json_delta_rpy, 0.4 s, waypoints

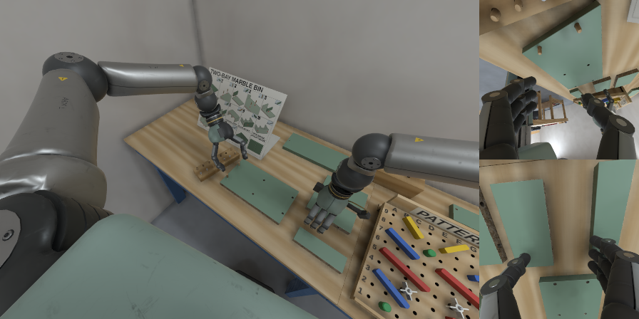R 461 -109 58, 0 0 -100, -98 21 0, 94, tips 0 -57 145, 23 56 147, 0 56 147, -23 56 147. L 487 236 127, -31 -57 -76, 72 -66 21, 74, tips 0 48 145, 23 -44 147, 0 -44 147, -23 -45 147. Base. Camera 125 34 636, 57 27 -77, 43 -90 0

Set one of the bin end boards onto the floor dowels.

{"right": {"position": {"x": 51.7, "y": -17.4, "z": -0.5}, "rotation": {"roll": 0.0, "pitch": 0.0, "yaw": -0.1}, "grip": 0.76, "thumb": {"thumb_x": 0.0, "thumb_y": -1.4, "thumb_z": 0.0}, "index": {"index_x": 0.0, "index_y": -0.1, "index_z": 0.0}, "middle": {"middle_x": 0.0, "middle_y": 0.4, "middle_z": 0.5}, "ring": {"ring_x": 0.0, "ring_y": -0.1, "ring_z": 0.0}}, "left": {"position": {"x": -0.1, "y": 0.0, "z": 0.0}, "thumb": {"thumb_x": 0.0, "thumb_y": 0.2, "thumb_z": 0.0}, "index": {"index_x": 0.0, "index_y": -1.5, "index_z": 0.0}, "middle": {"middle_x": 0.0, "middle_y": -1.2, "middle_z": 0.0}, "ring": {"ring_x": 0.0, "ring_y": -1.6, "ring_z": 0.0}}, "base": {"forward": 0.0, "left": 0.1, "turn_left": 0.0}}
